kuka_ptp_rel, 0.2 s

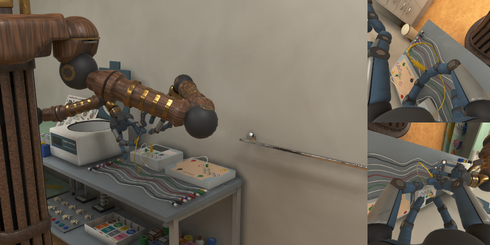R joints 69 70 -92 126 100 -66 0, 523 -110 308, -5 68 -74, 61 60 51, 45, tips 0 -32 179, 32 0 179, 0 32 179, -32 0 179. L joints 64 48 -97 124 76 -71 51, 506 1 200, -3 -70 -71, -100 7 -2, 0, tips 0 8 163, 121 0 175, 0 -8 163, -116 0 177. Torso joints 432. Base. Camera -650 -1413 755, 71 66 -24, 68 -73 -1

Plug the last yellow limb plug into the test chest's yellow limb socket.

R: PTP_REL {A1 0.50, A2 -1.31, A3 -2.53, A4 3.11, A5 -5.02, A6 3.80, A7 9.05}
R: GRIP(44.3)
L: PTP_REL {A1 1.86, A2 -0.64, A3 -0.42, A4 0.43, A5 -0.52, A6 0.36, A7 1.91}
L: GRIP(0.2)
